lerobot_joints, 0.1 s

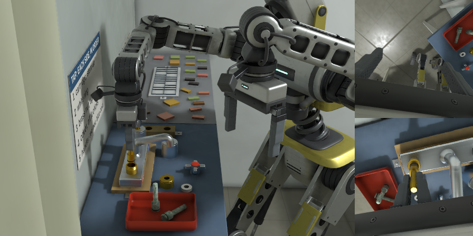R joints 104 22 -104 75 -75 86 -95, 524 -110 130, 0 0 -100, -58 -82 0, 11. L joints 127 43 -104 73 113 -109 30, 477 292 317, 0 0 -100, 0 -100 0, 110. Torso joints 336. Base. Camera 1023 858 728, -50 -75 -43, -83 56 0
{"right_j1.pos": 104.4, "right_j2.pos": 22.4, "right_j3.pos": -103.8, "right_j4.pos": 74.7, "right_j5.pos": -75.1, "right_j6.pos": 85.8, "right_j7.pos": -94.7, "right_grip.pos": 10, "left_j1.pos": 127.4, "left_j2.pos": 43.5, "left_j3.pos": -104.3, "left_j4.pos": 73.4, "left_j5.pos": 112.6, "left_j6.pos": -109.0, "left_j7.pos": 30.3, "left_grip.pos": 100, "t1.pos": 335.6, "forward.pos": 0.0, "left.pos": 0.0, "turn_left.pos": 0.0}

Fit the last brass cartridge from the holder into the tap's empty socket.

{"right_j1.pos": 103.3, "right_j2.pos": 22.5, "right_j3.pos": -104.2, "right_j4.pos": 75.2, "right_j5.pos": -75.9, "right_j6.pos": 84.6, "right_j7.pos": -94.4, "right_grip.pos": 0, "left_j1.pos": 127.4, "left_j2.pos": 43.5, "left_j3.pos": -104.3, "left_j4.pos": 73.5, "left_j5.pos": 112.6, "left_j6.pos": -109.0, "left_j7.pos": 30.4, "left_grip.pos": 100, "t1.pos": 335.6, "forward.pos": -0.2, "left.pos": 0.0, "turn_left.pos": 0.0}
